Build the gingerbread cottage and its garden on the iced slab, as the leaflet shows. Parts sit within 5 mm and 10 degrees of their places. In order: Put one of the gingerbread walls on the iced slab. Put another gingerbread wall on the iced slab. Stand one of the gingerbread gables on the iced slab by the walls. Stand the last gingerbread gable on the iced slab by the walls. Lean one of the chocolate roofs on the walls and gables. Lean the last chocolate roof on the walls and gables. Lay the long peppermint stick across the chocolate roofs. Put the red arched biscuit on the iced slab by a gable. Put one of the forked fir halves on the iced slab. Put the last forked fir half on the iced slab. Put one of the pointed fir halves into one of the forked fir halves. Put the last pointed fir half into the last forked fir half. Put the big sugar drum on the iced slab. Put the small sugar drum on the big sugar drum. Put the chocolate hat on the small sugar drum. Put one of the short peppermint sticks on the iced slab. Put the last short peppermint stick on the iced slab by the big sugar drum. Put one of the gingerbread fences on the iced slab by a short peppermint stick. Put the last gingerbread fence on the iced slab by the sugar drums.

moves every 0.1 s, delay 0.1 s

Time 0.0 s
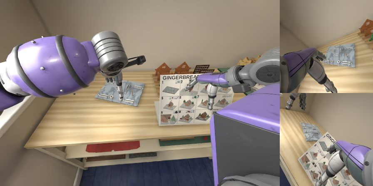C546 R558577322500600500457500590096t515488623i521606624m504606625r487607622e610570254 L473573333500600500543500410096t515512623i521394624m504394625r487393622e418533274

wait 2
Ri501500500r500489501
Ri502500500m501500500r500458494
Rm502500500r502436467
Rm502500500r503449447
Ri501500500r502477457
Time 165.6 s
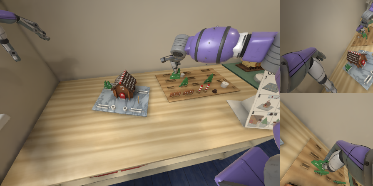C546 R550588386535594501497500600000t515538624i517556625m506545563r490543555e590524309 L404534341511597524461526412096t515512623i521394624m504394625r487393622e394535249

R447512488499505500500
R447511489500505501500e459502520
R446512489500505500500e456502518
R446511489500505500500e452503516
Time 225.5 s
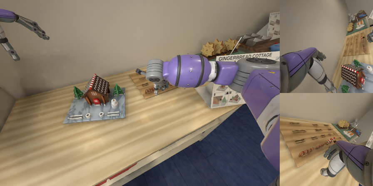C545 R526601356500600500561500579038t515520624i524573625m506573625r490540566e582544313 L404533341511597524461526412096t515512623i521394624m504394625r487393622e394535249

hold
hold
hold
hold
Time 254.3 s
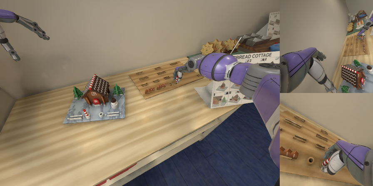C546 R565616400500600500482500598022t515529624i524566625m507566625r490540566e589545308 L404533341511597524461526412096t515512623i521394624m504394625r487393622e394535249

Rt500500501i500499501m500498501r500499500
Rt500503500i500495500m500496500
Rt500504500i500494500m500495500
Rt500505500i500494500m500495500
Rt500504500i500494500m500495500
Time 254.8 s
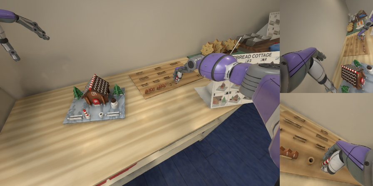C546 R565616400500600500482500598017t515530624i524562626m507562625r490540566e589545308 L404533341511597524461526412096t515512623i521394624m504394625r487393622e394535249

Rt500504500i500494500m500495500
Rt500504500i500494500m500495500
Rt500499500i500494499m500495500
Rt500504499i499498499m499499499
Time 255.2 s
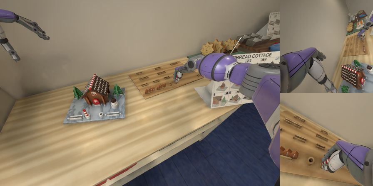C546 R565616400500600500482500598006t515534625i524555626m507556626r490540566e589545308 L404533341511597524461526412096t515512623i521394624m504394625r487393622e394535249

Rt501509497i499497498m499498498r500501498
R500499500t501514495i499497498m499497497r500500497
R500490500t501512496r500500497
R498479499t500507498i499496499m500496498r500500497
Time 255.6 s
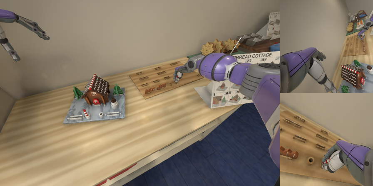C546 R565616400500600500482500598004t515536624i524553625m506556625r490540565e589545308 L404533341511597524461526412096t515512623i521394624m504394625r487393622e394535249

R489472493500498500500r500500497
R477471486500494500500m500495498r500500497
R466476480500492500500t501507498r500500497
R458484475500490500500t501509497i499496498r500501497e507490497
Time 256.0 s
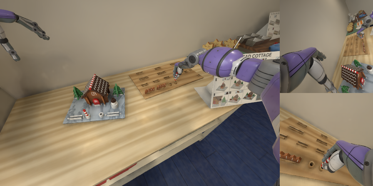C546 R562607398500600500480500598003t515536624i524553626m506556625r490540561e593541306 L404533341511597524461526412096t515512623i521394624m504394625r487393622e394535249

R453490472500489500500t501510497i499495498m500494498r500501497
R453493472499489500500
R453495472499489500500r500501498
R452496472499489501500
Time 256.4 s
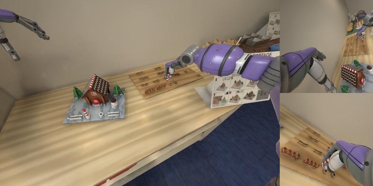C546 R542600386501600501464500593003t515537624i524553625m506556625r490541557e595538305 L404533341511597524461526412096t515512623i521394624m504394625r487393622e394535249

R452496472499489501500
R453496472499488500500
R452496472500488500500e487500510
R453497472500489500500e485501511
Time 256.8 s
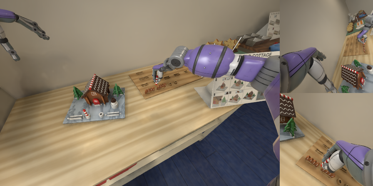C546 R524598376500600500451500587002t515536624i524553625m506556625r490542556e592539307 L404533341511597524461526412096t515512623i521394624m504394625r487393622e394535249

R453496472500489501500e482503512
R454497472499489501500e481503512
R453496472499489500500
R452496472499489500500
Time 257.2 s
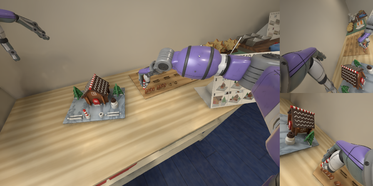C546 R504597364500600501438500578002t515536624i524553625m506556625r490542556e585540311 L404533341511597524461526412096t515512623i521394624m504394625r487393622e394535249

R452496472500489500500
R453496472500488500500
R453496472500489501500e469502512
R453497472500489501500e465500512
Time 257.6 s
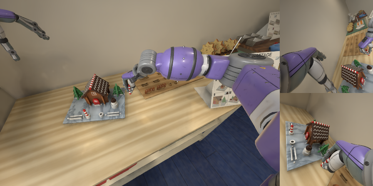C546 R482595350501600500424500565002t515536624i524553625m506556625r490542556e574542317 L404533341511597524461526412096t515512623i521394624m504394625r487393622e394535249

R452498472500489500500
R453500472500489500500
R454505472500489501500
R455512473500489501500
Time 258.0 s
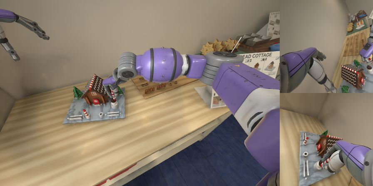C546 R464594340500600500416500554002t515537624i524553625m506556625r490542556e558543321 L404533340511597524461526412096t515512623i521394624m504394625r487393622e394535249

R463522478500491500500e465511500
R473530484500494500500
R485530490
R495523497500499501500
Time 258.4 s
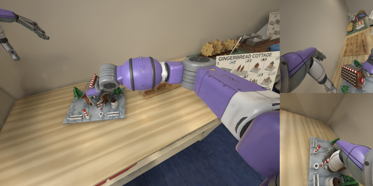C546 R446603329500600500409500541002t515537624i524553625m506556625r490542556e543548321 L404533340511597524461526412096t515512623i521394624m504394625r487393622e394535249

R500512500m499493496r500501500
hold
hold
hold
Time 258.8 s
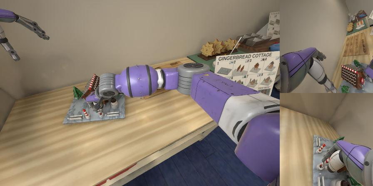C546 R444609328500600500408500540002t515536624i524553625m506555625r490543556e542552320 L404533340511597524461526412096t515512623i521394624m504394625r487393622e394535249

hold
hold
R501503500
R501506499501500500500
R501507499
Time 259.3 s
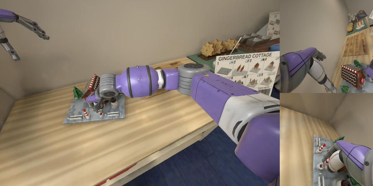C546 R445609328500600500408500540002t515536624i524553625m506555625r490543556e542552320 L404533341511597524461526412096t515512623i521394624m504394625r487393622e394535249

R500507500
hold
R500502500
Ri498495498m500495498
